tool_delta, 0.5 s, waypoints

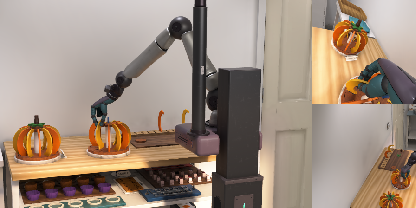R -258 477 2300, -2 100 -6, -92 0 40, 3, tips 15 38 124, 24 56 125, 6 56 125, -10 41 61, -22 40 56. Base. Camera 637, 0 17 99, 100 0 0

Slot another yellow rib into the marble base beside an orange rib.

R499500507501498498497t501504498i499498500m500497498r500500500l500500500 B500500500
